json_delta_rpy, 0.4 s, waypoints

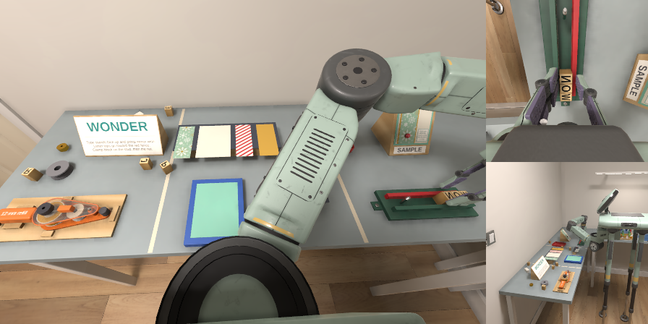R 427 -516 62, 6 8 -99, 100 -2 6, 32. Base. Head -3 52. Camera 231 -4 460, 61 -3 -79, -5 -100 0

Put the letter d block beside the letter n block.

{"arm": {"position": {"x": 60.8, "y": 21.6, "z": 56.2}, "rotation": {"roll": 0.4, "pitch": -0.5, "yaw": 0.0}, "grip": 0.33}, "head": {"pan": -0.1, "tilt": -0.1}}
